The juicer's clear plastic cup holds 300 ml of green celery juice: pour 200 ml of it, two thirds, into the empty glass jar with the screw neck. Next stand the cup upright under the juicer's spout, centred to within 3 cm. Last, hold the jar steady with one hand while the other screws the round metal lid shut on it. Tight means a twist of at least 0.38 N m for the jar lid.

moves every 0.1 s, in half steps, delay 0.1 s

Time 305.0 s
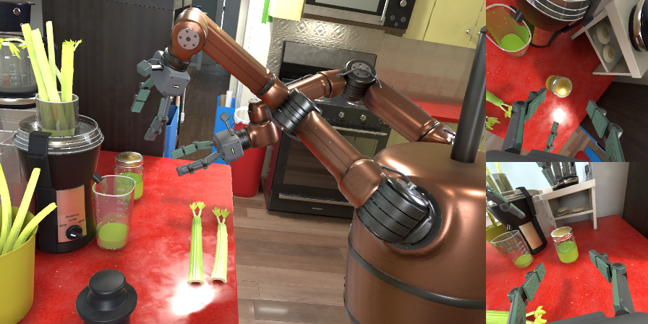C523 R471613504411538473471500596102e599546555 L448580488461589522448459575095e547563497

hold
hold
hold
hold
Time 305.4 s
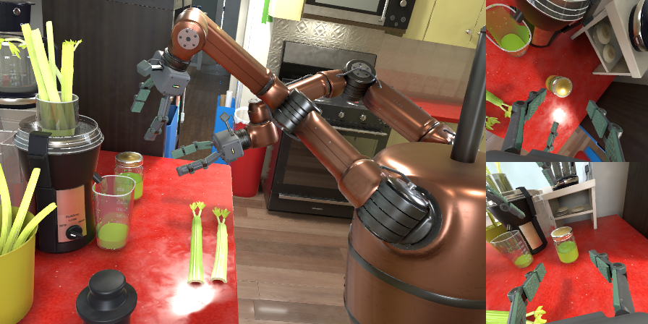C523 R471613504411538473471500596102e599546555 L448580488461589522448459575095e547563497

hold
hold
hold
hold
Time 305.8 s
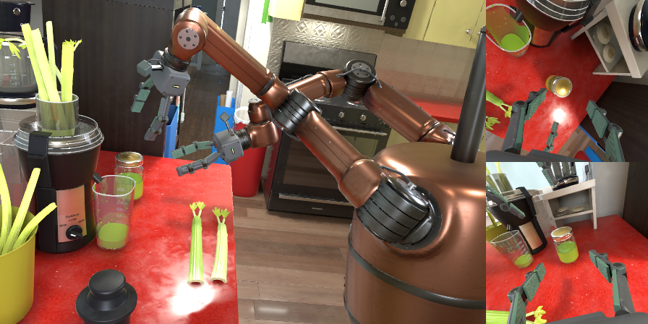C523 R471613504411538473471500596102e599546555 L448580488461589522448459575095e547563497

hold
hold
hold
hold
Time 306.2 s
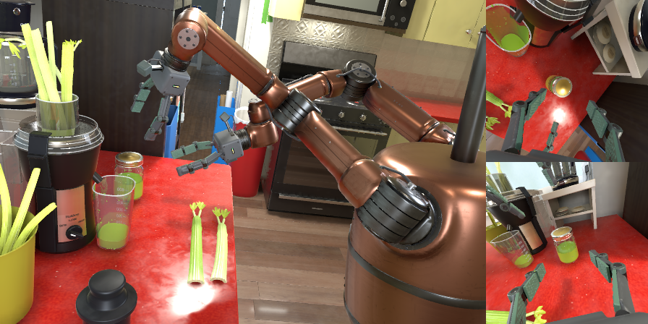C523 R471613504411538473471500596102e599546555 L448580488461589522448459575095e547563497

hold
hold
hold
hold
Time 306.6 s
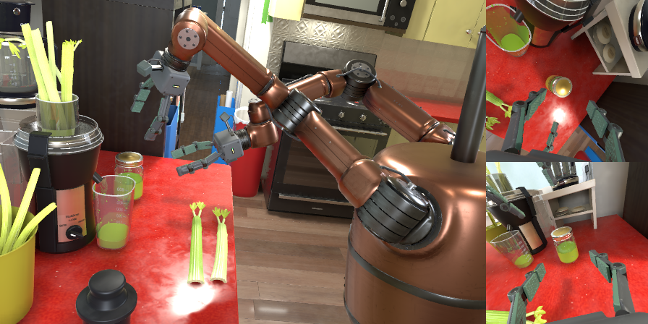C523 R471613504411538473471500596102e599546555 L448580488461589522448459575095e547563497

hold
hold
hold
hold
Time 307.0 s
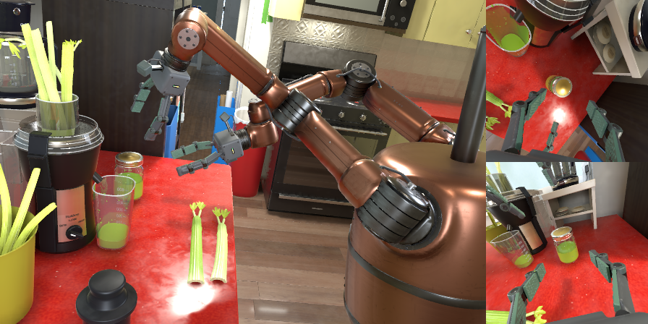C523 R471613504411538473471500596102e599546555 L448580488461589522448459575095e547563497

hold
hold
hold
hold
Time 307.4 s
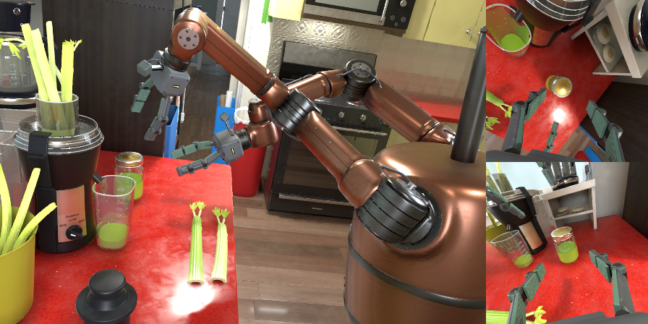C523 R471613504411538473471500596102e599546555 L448580488461589522448459575095e547563497

hold
hold
hold
hold
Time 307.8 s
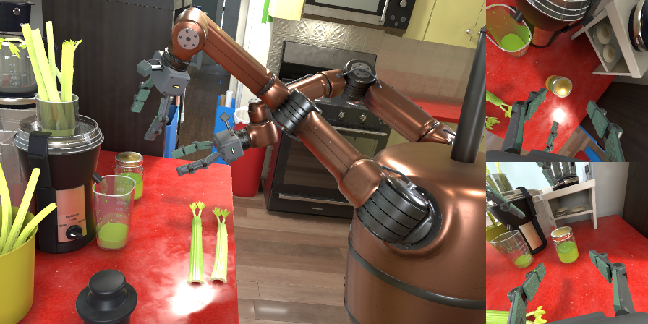C523 R471613504411538473471500596102e599546555 L448580488461589522448459575095e547563497

done
